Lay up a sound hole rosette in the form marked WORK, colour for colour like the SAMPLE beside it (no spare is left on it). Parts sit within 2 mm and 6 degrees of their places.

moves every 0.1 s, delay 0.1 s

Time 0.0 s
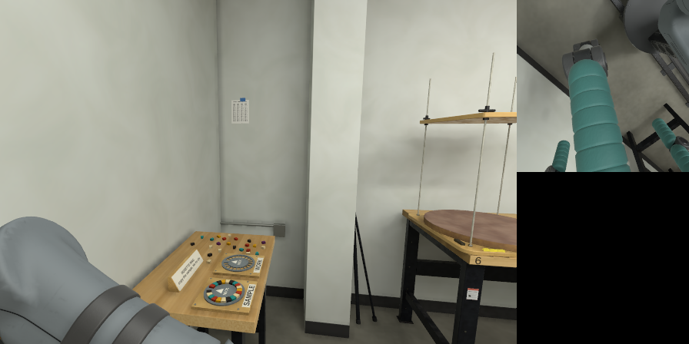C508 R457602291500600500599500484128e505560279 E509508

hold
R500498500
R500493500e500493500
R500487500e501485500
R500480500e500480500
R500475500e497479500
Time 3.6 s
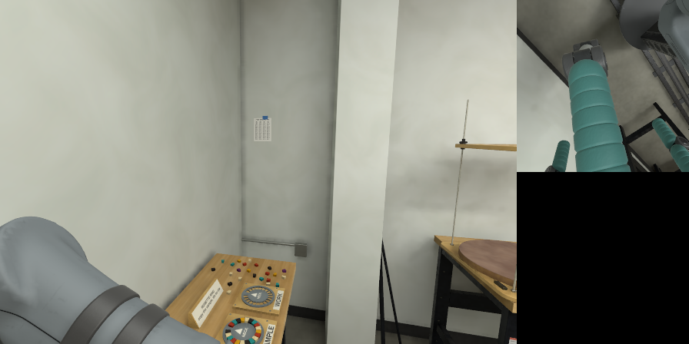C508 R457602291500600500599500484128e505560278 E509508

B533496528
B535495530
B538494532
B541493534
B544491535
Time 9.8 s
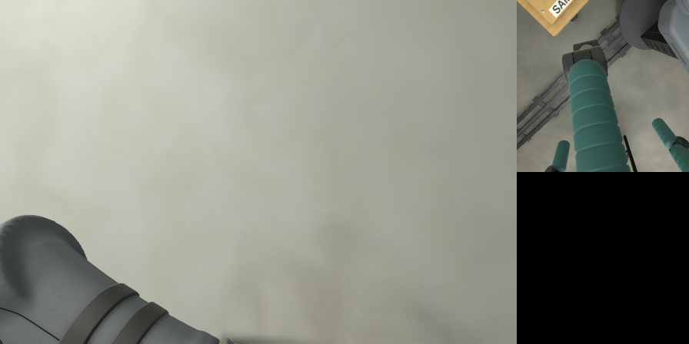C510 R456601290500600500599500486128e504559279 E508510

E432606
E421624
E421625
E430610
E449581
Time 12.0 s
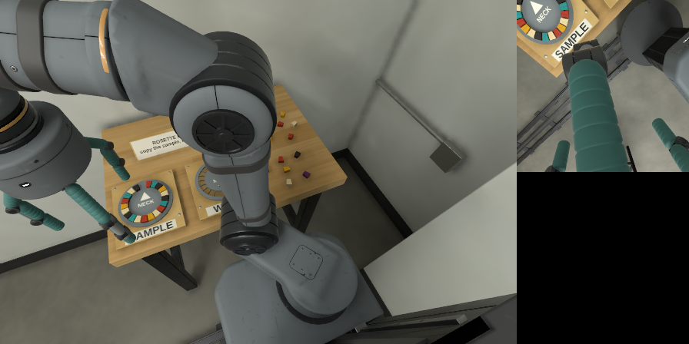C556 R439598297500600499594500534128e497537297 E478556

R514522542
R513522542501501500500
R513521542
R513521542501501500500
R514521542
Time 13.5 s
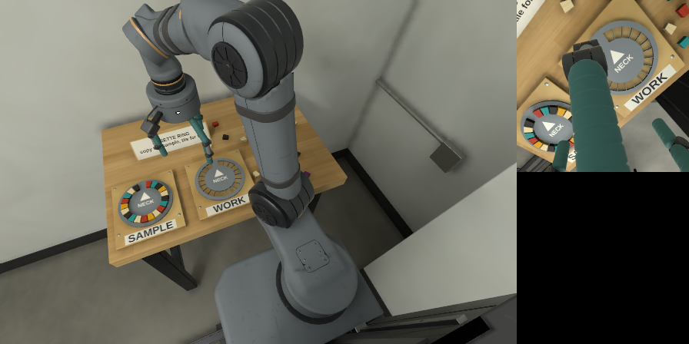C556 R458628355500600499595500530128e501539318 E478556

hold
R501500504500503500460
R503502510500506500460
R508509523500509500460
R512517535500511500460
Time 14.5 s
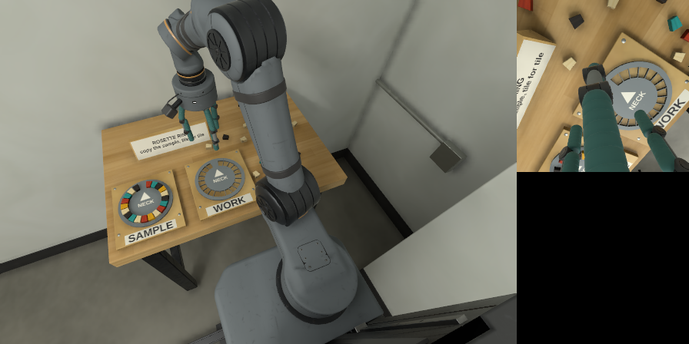C556 R465640377500600499600500506080e498544334 E478556

R512525539501510500500
R511525536502510500500
R511525533502510501500
R507519523501508501500
R504512513501506500500
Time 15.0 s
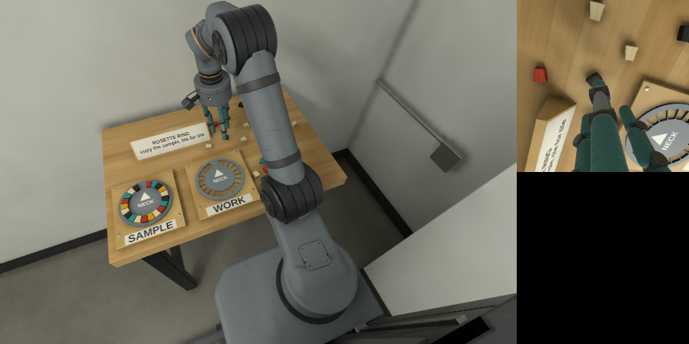C556 R472653397500600499599500486042e497554351 E478556

R501505505501504500500
hold
hold
hold
R499506499501498500488
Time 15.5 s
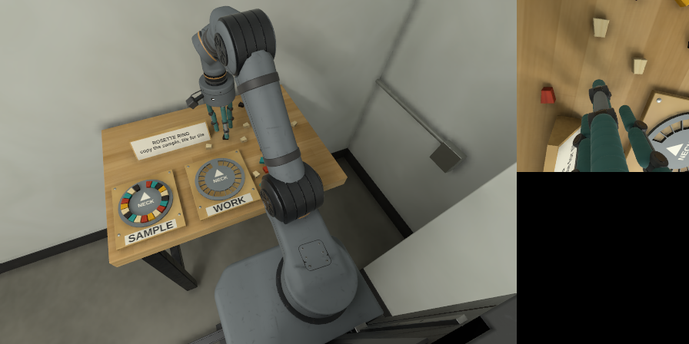C556 R473657401500600500598500480042e496556354 E478556

R499512498500497500500
R499514498500498500500
R500513499
R500509499
R500504500
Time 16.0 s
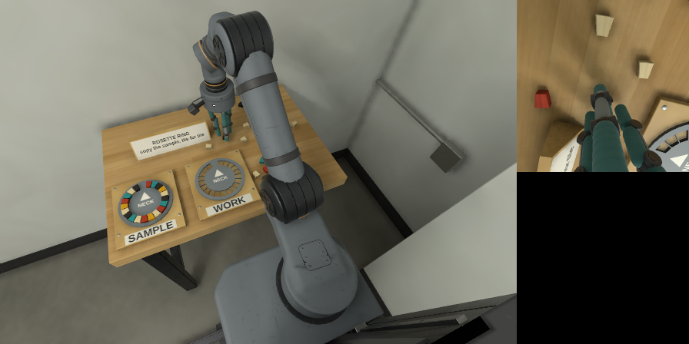C556 R473662400500600500599500483030e495558355 E478556

hold
hold
R500500500500500500483
hold
hold
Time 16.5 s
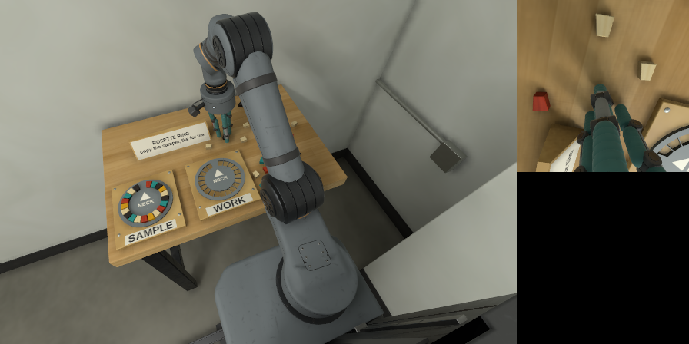C556 R473663400500600500599500483028e495558355 E478556

hold
hold
hold
R500500500500500500494
hold
hold
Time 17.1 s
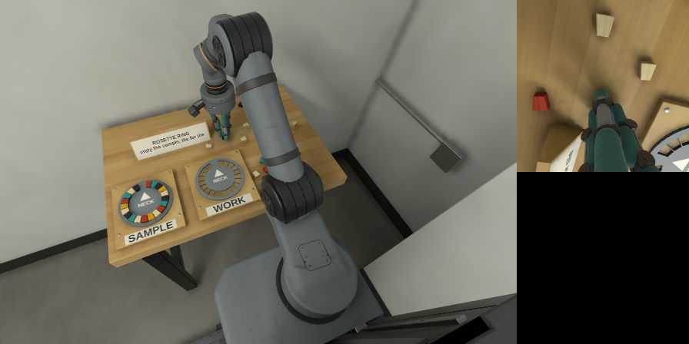C556 R473663400500600500599500483017e495558355 E478556

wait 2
R500495500
R500489500
R500486498500503501500
R499486495501506501500
R496486487501510501500
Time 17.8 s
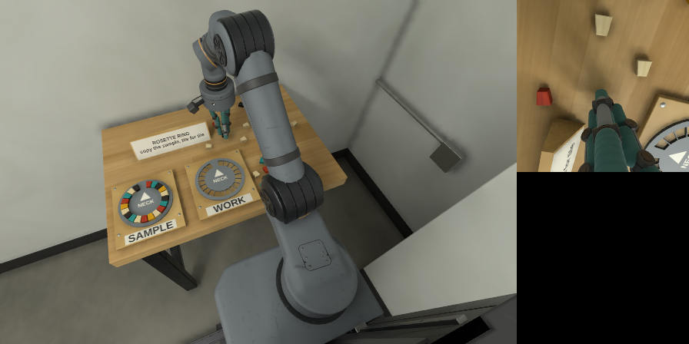C556 R473659400499600500598501481017e496557354 E478556

R492485478502514502500
R490487471502516503500
R490491468502516503500
R490496468501516503500
R489498467501516503500
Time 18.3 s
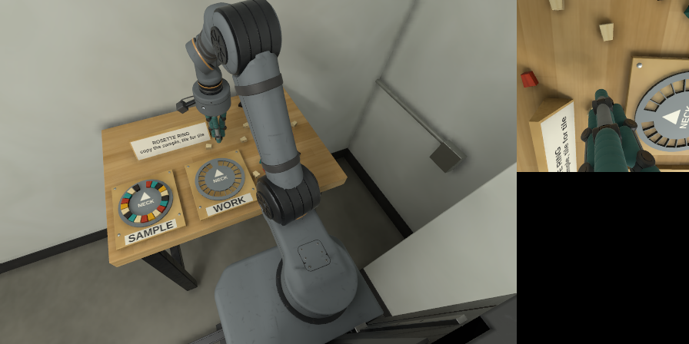C556 R469652387495600505590507457017e497547341 E478556

R489500467501516503500
R490502468501516503500
R491505472500515504500
R493506477500514504500
R496506486500511502500
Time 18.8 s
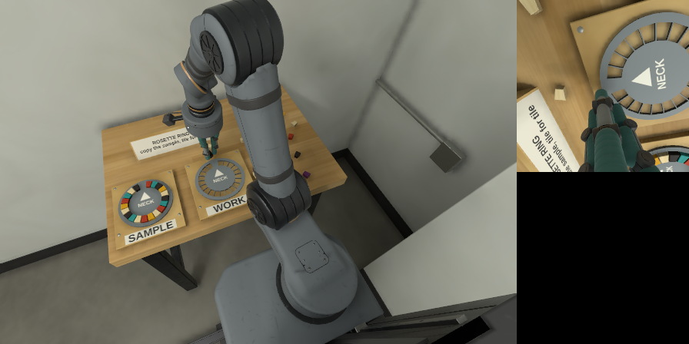C556 R463653370491599510572514432017e497542327 E478556

R498504493500507501500
R499502498
R500501500
hold
hold
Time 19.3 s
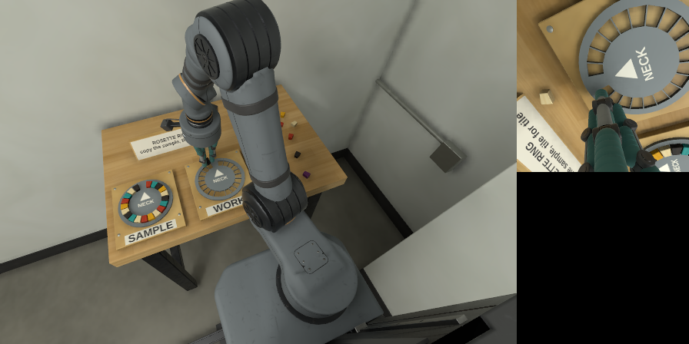C556 R462655366490599511564515424017e495541325 E478556

R500504501
R501507501501501500500
R501509501
R500508500
R500505499
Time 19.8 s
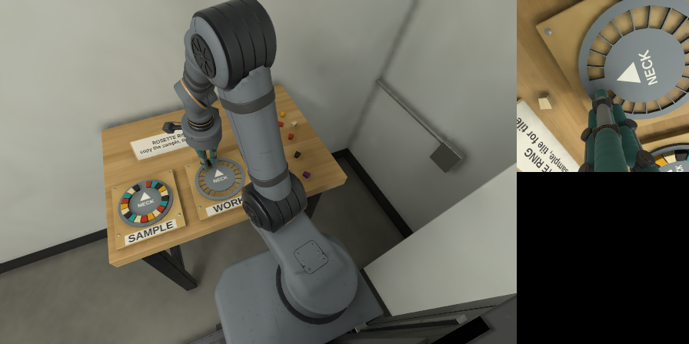C556 R462658366490599512563516424017e494542326 E478556

hold
R502500498
R502500498
R502500498498499499500
R502501498496499497500
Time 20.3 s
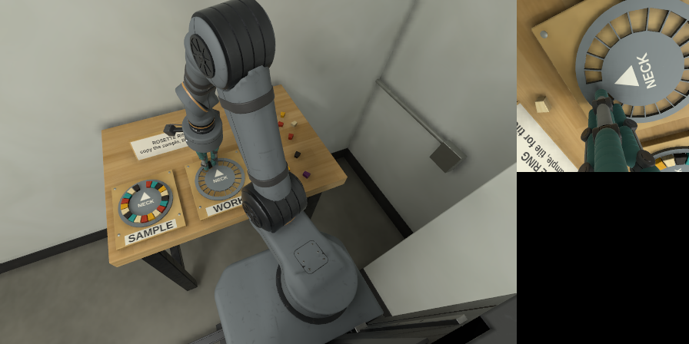C556 R463659366490599512563516424017e494542326 E478556

R500501500494500495500
R499501501493500494500
R499502501495500495500
R500502501496500497500
R500502500
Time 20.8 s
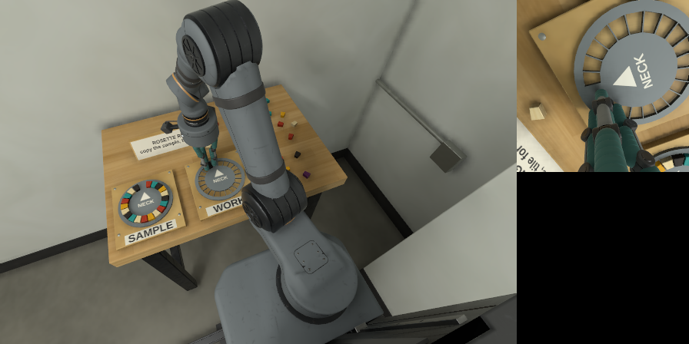C556 R463660366499600500564501423017e489545332 E478556

R499503500
hold
hold
R500501500500500500510
R500501500500500500505
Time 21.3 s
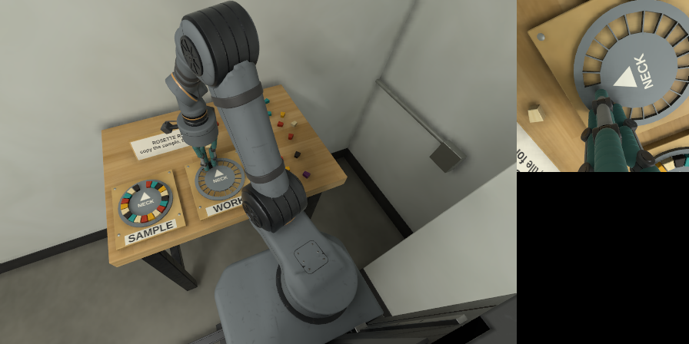C556 R462660366499600500564500423017e489546332 E478556

hold
hold
hold
hold
R500495501
R501490501
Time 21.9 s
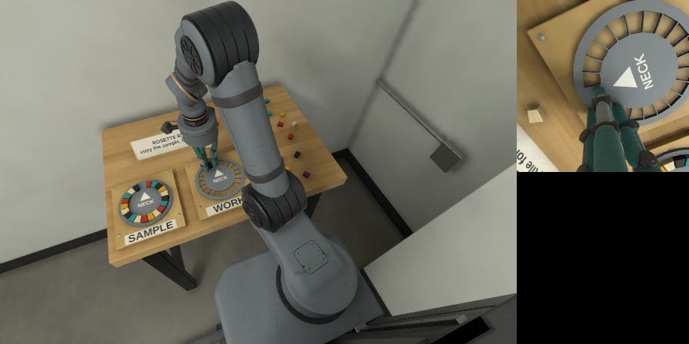C556 R462660366499600500564500423022e489546333 E478556

R506489503500498500500
R514491506500495500520
R527493513500492500500
R539494518500491500500
R544496521500491500500
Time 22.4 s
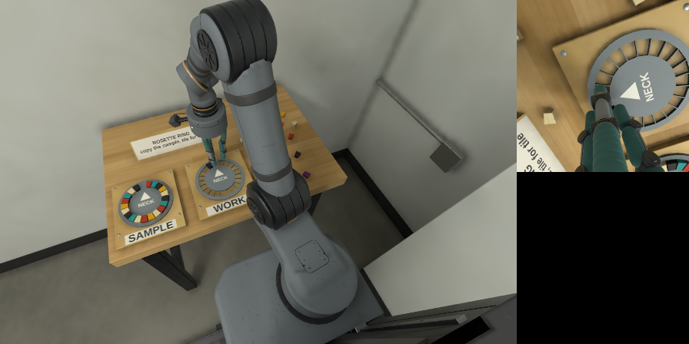C556 R474655371499600500572501431035e498543333 E478556

R545498521500492499500
R544499521500492499500
R544500521500492500500
R544502521500491500500
R541504519500491499500
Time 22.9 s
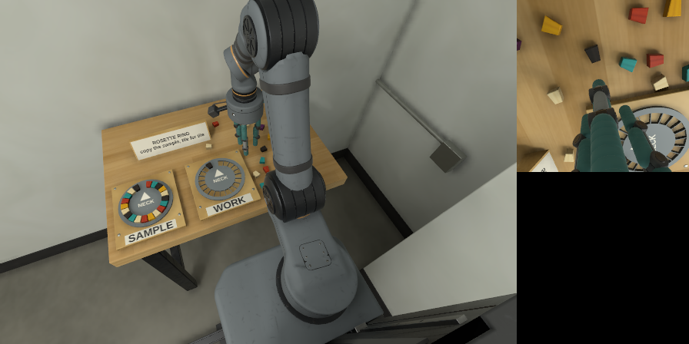C556 R496655382499600500581501442042e510543338 E478556

R529505513500493499500
R516505508500495500500
R506503503500497500500
R502501501
R500500500501500499500
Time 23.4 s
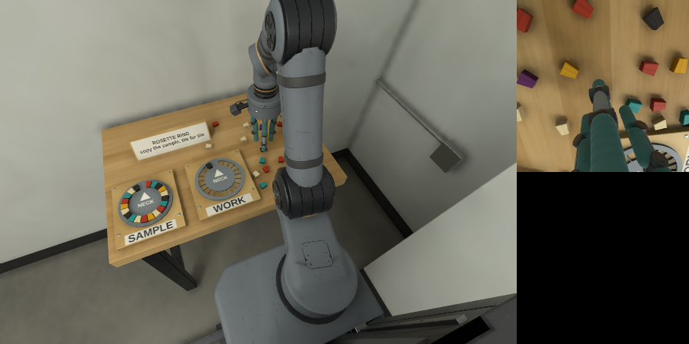C556 R507657387499600499587500451042e517545343 E478556

hold
hold
R500506499500501500488
R501512498
R500514498
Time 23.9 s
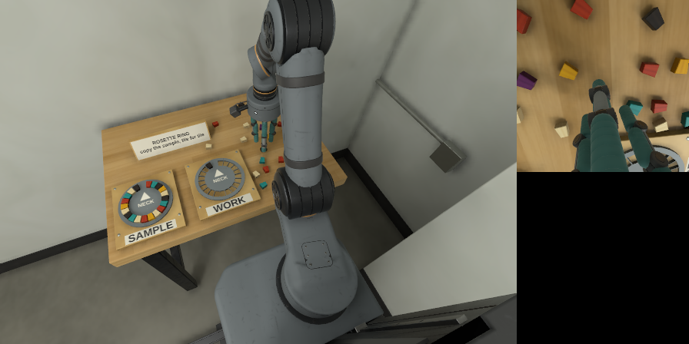C556 R507659386500600500587500450038e517545344 E478556

R500512499
R500508500
R500504500
hold
hold
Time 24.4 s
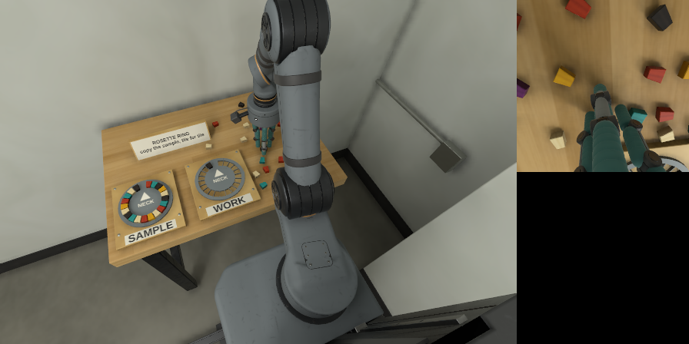C556 R507663386500600500587500450030e516547346 E478556

R500500500500500500483
hold
hold
hold
hold
hold
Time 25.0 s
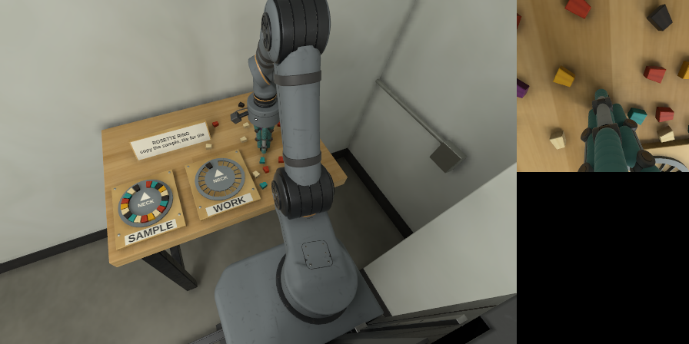C556 R507663386500600500587500450017e516547346 E478556

hold
R500500500500500500494
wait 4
R500495500
R500489500500501500500
R498485497500502499500
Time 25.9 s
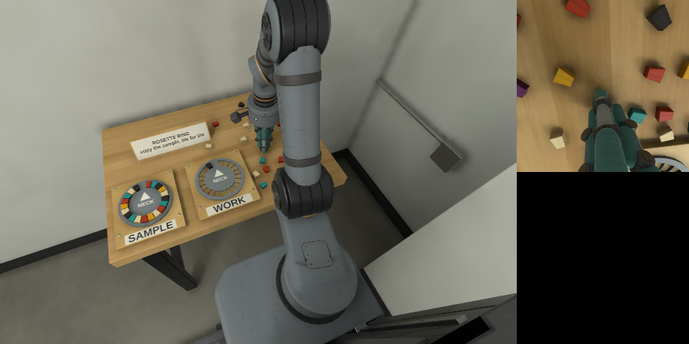C556 R507662386500600500586500450017e517546345 E478556

R495483492500505498500
R486482480500509496500
R478483467501512495500
R473489460501513494500
R472496458501513495500
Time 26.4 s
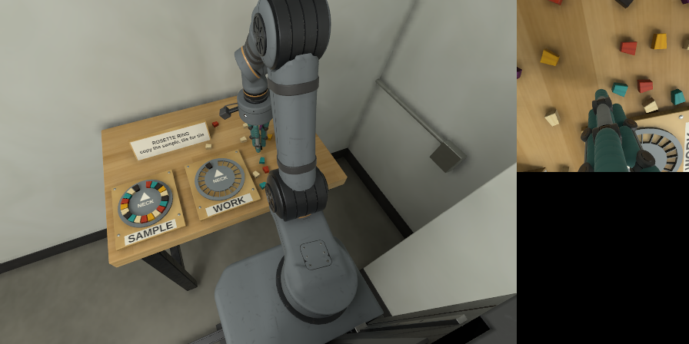C556 R500653375505600502578497437017e510541330 E478556

R473502460501513495500
R476506463501513495500
R483507474501510496500
R491507487501507498500
R497504495
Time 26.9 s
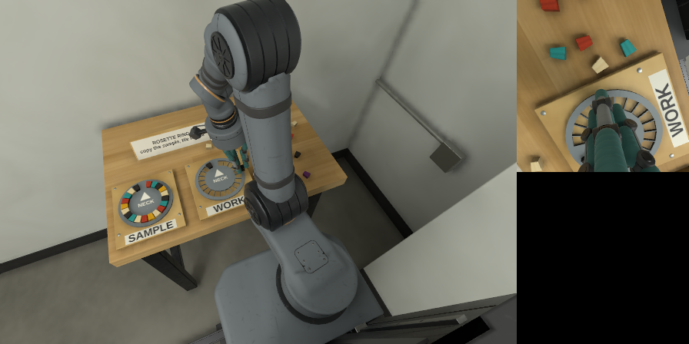C556 R488654357515599503562493422017e500539321 E478556

hold
hold
hold
R499504501
R499508501
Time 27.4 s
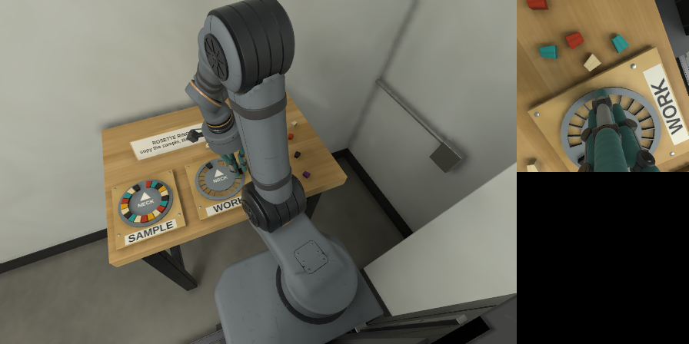C556 R487655356515599502560493421017e499540321 E478556

R500509500
R500508500
R499505500
hold
R498500500
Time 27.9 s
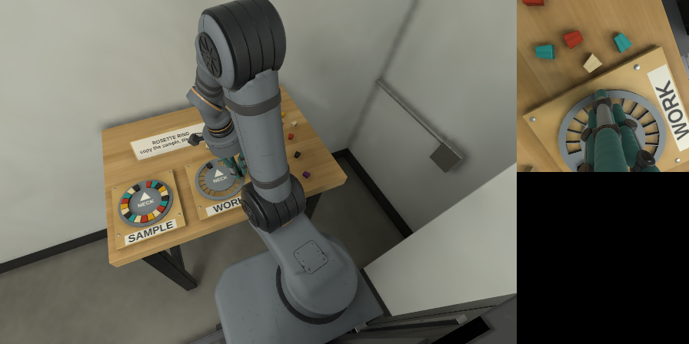C556 R487659357515599502560493421017e497541324 E478556

R497500499500500501500
R497500499500500502500
R498501500499500504500
R500501500499500508500
R500501500499500510500
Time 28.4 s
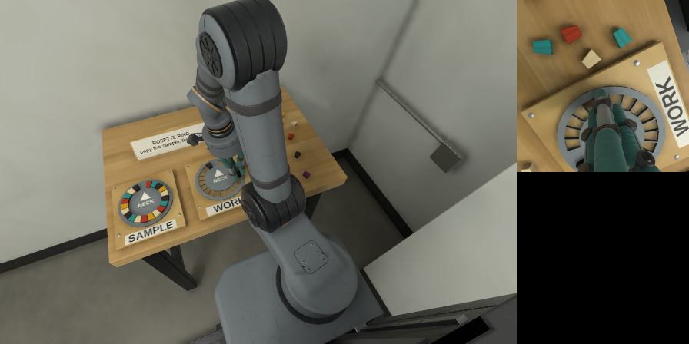C556 R486659356512599502560494421017e498540324 E478556

R500501500498500508500
R500502500498500505500
R500503500
R500503500500500501500
hold
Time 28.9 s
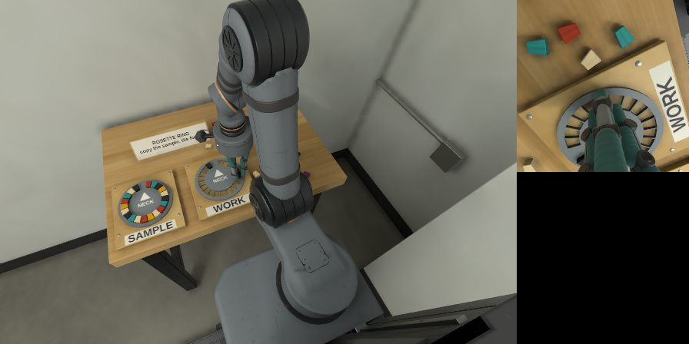C556 R486660357499600500561500421017e504540325 E478556

hold
R500501500500500500510
R500501500500500500505
hold
hold
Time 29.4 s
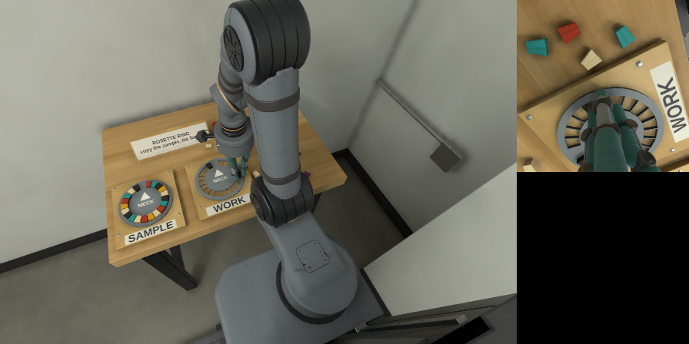C556 R486660357498600500561501421021e504540325 E478556

hold
hold
R500495500
R500491501
R502491506501498500500
R504493514502495500520
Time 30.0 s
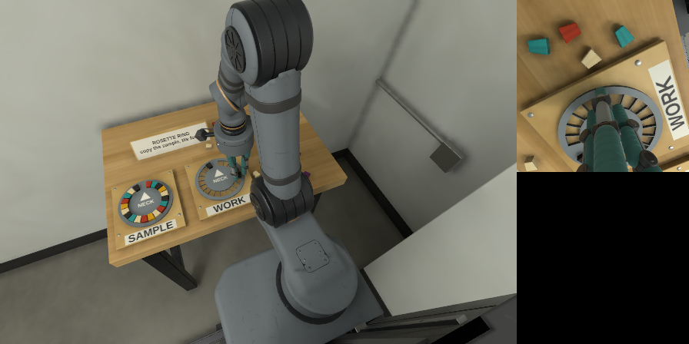C556 R487658357498600500561501421022e506539323 E478556

R507494529502492500500
R511494542503491499500
R513496549503491499500
R513497550503492500500
R513498550503493500500
